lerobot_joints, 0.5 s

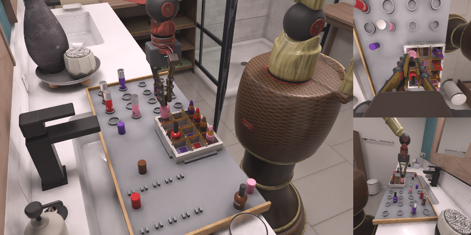R joints 7 4 31 101 0 44 91, 528 -62 142, 0 0 -100, -99 15 0, 14. Torso joints 249. Base. Camera 874 585 648, -40 -67 -63, -86 52 0
{"j1.pos": 7.2, "j2.pos": 4.1, "j3.pos": 30.6, "j4.pos": 100.9, "j5.pos": -0.1, "j6.pos": 44.0, "j7.pos": 91.4, "grip.pos": 11, "t1.pos": 248.6, "forward.pos": 0.0, "left.pos": 0.0, "turn_left.pos": 0.0}

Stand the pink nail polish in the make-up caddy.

{"j1.pos": 7.1, "j2.pos": 6.3, "j3.pos": 32.7, "j4.pos": 100.9, "j5.pos": 0.0, "j6.pos": 39.7, "j7.pos": 91.5, "grip.pos": 7, "t1.pos": 248.6, "forward.pos": 0.0, "left.pos": 0.1, "turn_left.pos": 0.0}
